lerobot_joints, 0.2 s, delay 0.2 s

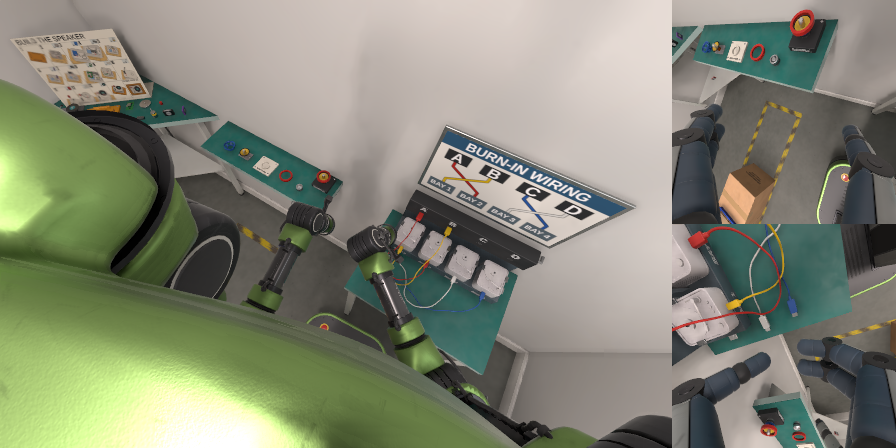R joints -50 0 97 -42 -79 -107, 416 45 165, 10 0 -99, -93 36 -9, 25, tips 0 -22 129, 12 21 130, -12 20 130. L joints 4 -22 117 11 -71 81, 416 291 181, 37 51 -77, 19 -86 -48, 126, tips 0 75 145, 12 -74 147, -12 -74 147. Torso joints 814. Base. Camera 86 29 998, 38 20 -90, 46 -89 0
{"right_j1.pos": -49.6, "right_j2.pos": -0.2, "right_j3.pos": 96.6, "right_j4.pos": -42.3, "right_j5.pos": -79.3, "right_j6.pos": -106.9, "right_grip.pos": 20, "right_thumb_x.pos": 0.0, "right_thumb_y.pos": -21.8, "right_thumb_z.pos": 129.5, "right_index_x.pos": 11.5, "right_index_y.pos": 21.0, "right_index_z.pos": 130.3, "right_middle_x.pos": -11.5, "right_middle_y.pos": 20.1, "right_middle_z.pos": 130.3, "left_j1.pos": 3.7, "left_j2.pos": -22.1, "left_j3.pos": 117.2, "left_j4.pos": 11.2, "left_j5.pos": -71.5, "left_j6.pos": 81.1, "left_grip.pos": 100, "left_thumb_x.pos": 0.0, "left_thumb_y.pos": 75.2, "left_thumb_z.pos": 145.4, "left_index_x.pos": 11.5, "left_index_y.pos": -74.0, "left_index_z.pos": 146.6, "left_middle_x.pos": -11.5, "left_middle_y.pos": -74.0, "left_middle_z.pos": 146.6, "t1.pos": 814.1, "forward.pos": 0.0, "left.pos": 0.0, "turn_left.pos": 0.0}

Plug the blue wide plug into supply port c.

{"right_j1.pos": -51.3, "right_j2.pos": -3.6, "right_j3.pos": 84.1, "right_j4.pos": -47.5, "right_j5.pos": -56.5, "right_j6.pos": -102.7, "right_grip.pos": 20, "right_thumb_x.pos": 0.0, "right_thumb_y.pos": -22.2, "right_thumb_z.pos": 129.3, "right_index_x.pos": 11.5, "right_index_y.pos": 21.1, "right_index_z.pos": 130.2, "right_middle_x.pos": -11.5, "right_middle_y.pos": 20.0, "right_middle_z.pos": 130.4, "left_j1.pos": 3.7, "left_j2.pos": -22.1, "left_j3.pos": 117.2, "left_j4.pos": 11.2, "left_j5.pos": -71.5, "left_j6.pos": 81.1, "left_grip.pos": 100, "left_thumb_x.pos": 0.0, "left_thumb_y.pos": 75.2, "left_thumb_z.pos": 145.4, "left_index_x.pos": 11.5, "left_index_y.pos": -74.1, "left_index_z.pos": 146.5, "left_middle_x.pos": -11.5, "left_middle_y.pos": -74.1, "left_middle_z.pos": 146.5, "t1.pos": 814.1, "forward.pos": 0.0, "left.pos": 0.0, "turn_left.pos": 0.0}
